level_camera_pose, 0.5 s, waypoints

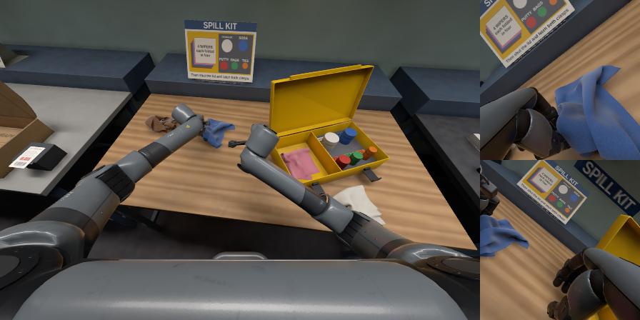R 62 499 429, 2 99 17, 12 -17 98, 23, tips 17 27 124, 25 66 124, 6 67 124, -13 40 66. L -203 610 607, -1 100 0, -2 0 -100, 0, tips 17 -35 124, 24 -52 125, 6 -49 125, -14 -42 56. Base. Head 0 55. Camera 660, 0 82 57, 100 0 0
R516625357502599517512483598023t500500500i500500500m500500500r500500500 L449653402499600500498500400000t500500500i500500500m500500500r500500500 B500500500 E500500

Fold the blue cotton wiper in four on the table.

R515625357502599517512483598023 L443651400499600500489499401000t502480493i499510496m500510494
